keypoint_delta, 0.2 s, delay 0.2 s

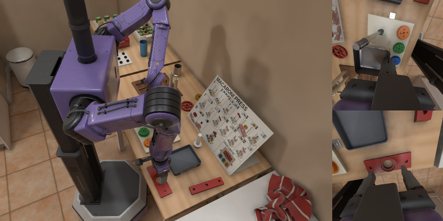R 15 976 508, 0 100 0, 43 0 -90, 75. L -18 874 794, 0 100 1, -90 0 -44, 2. Base. Camera 1825, 4 74 67, 100 -5 0

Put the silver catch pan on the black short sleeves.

R500500500 L498611500505501502496501498 B500500500
